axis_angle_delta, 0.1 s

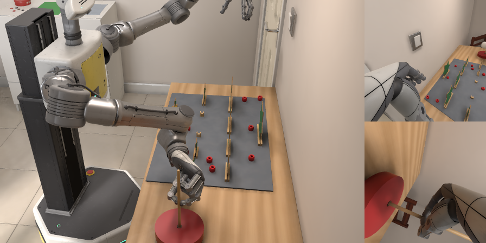R 588 -586 122, -21 -93 -29, 97 -23 3, 0, tips 18 42 122, 19 58 124, 7 49 68, -11 46 60. L 639 331 350, -22 -37 -90, -86 52 0, 104, tips 9 10 133, 25 -112 135, 6 -113 135, -11 -113 131. Base. Camera 749 -1334 893, -16 82 -55, 98 19 -1

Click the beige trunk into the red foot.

right position: 0.0 0.0 -0.5; thumb: 0.2 2.3 -1.3; index: 0.4 -2.0 -1.2; middle: 0.0 -0.1 0.0; ring: 0.0 0.0 0.0
left position: 0.0 0.0 0.0; index: 0.0 0.0 0.0; middle: 0.0 0.0 0.0
